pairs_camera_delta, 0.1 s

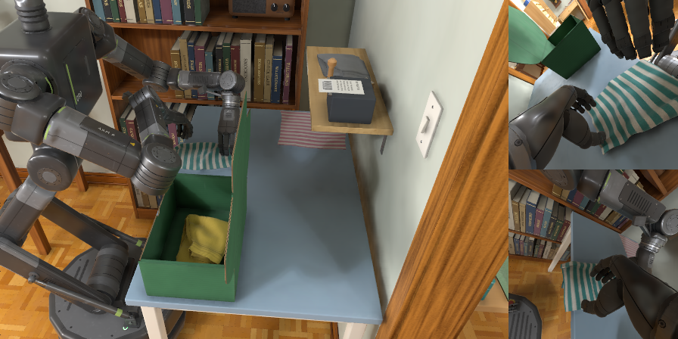R -269 -103 1360, -2 78 63, 56 -51 65, 50, tips 15 15 125, 21 79 125, 4 79 125, -12 80 122, -28 82 109. L -100 -79 1418, -1 79 62, 9 -61 78, 54, tips 15 -12 124, 21 -81 125, 4 -81 126, -13 -82 122, -27 -84 110. Base. Camera 1623, 1 -78 -62

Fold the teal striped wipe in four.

R: position x=+9 y=+7 z=-7 rotation rx=-0.3 ry=+4.8 rz=+3.6 grip=-1 thumb thumb_x=+0 thumb_y=+0 thumb_z=+0 index index_x=+0 index_y=+0 index_z=+0 middle middle_x=+0 middle_y=+0 middle_z=+0 ring ring_x=+0 ring_y=+0 ring_z=+0 little little_x=+0 little_y=+0 little_z=+0 | L: position x=-1 y=+11 z=+7 rotation rx=-0.1 ry=+0.0 rz=+0.0 grip=-1 thumb thumb_x=+0 thumb_y=+0 thumb_z=+0 index index_x=+0 index_y=+0 index_z=+0 middle middle_x=+0 middle_y=+0 middle_z=+0 ring ring_x=+0 ring_y=+0 ring_z=+0 little little_x=+0 little_y=+1 little_z=+0
